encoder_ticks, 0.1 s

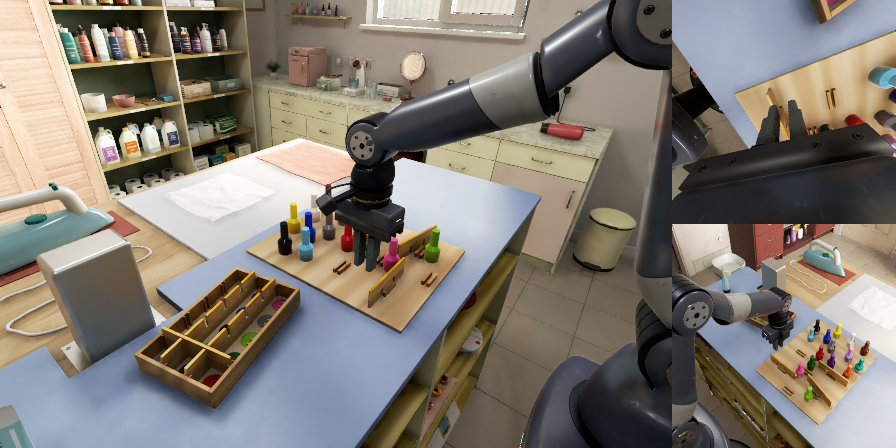R joints -5 29 87 0 63 -83, 497 42 97, 0 1 -100, 100 -3 0, 15. Torso joints 530. Base. Camera 205 499 492, 53 -68 -51, -78 -63 2
1988,2379,3043,2052,2770,1101,15,530,0,0,2048

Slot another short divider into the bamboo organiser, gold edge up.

2045,2362,3090,2052,2740,1004,15,530,0,0,2048
